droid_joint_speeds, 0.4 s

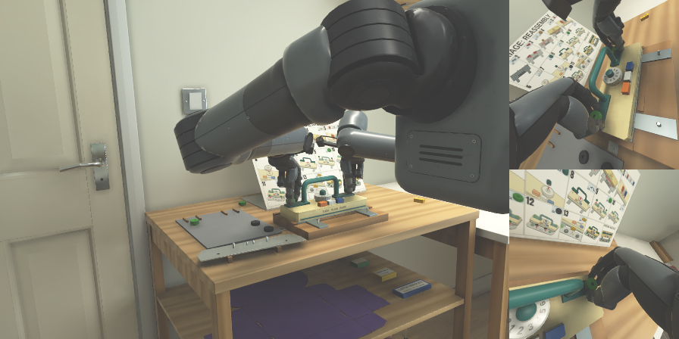R joints 34 35 -37 94 11 -96 82, 635 -241 77, -1 0 -100, 71 -70 0, 18, tips 13 29 122, 25 66 124, 6 61 123, -13 40 61. L joints 60 34 -66 89 55 -52 21, 635 -34 79, 1 1 -100, -69 73 0, 18, tips 19 -28 123, 25 -62 124, 6 -64 124, -13 -40 61. Torso joints 678. Base. Camera -252 546 356, 87 -46 -18, -47 -88 -4

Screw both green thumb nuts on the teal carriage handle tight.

[-0.24, 0.54, 0.13, 0.34, 0.82, 1.11, -1.64, 0.80, -0.002, -0.004, 0.003, 0.000, 0.003, 0.000, 0.000, 0.003, 0.001, 0.000, 0.000, 0.000, -0.16, -0.40, 0.02, -0.03, -1.26, -0.99, 2.12, 0.78, -0.001, 0.004, 0.001, 0.000, -0.003, 0.001, 0.000, -0.005, 0.001, 0.000, 0.000, 0.000, 0.000, 0.000, 0.000, 0.002]
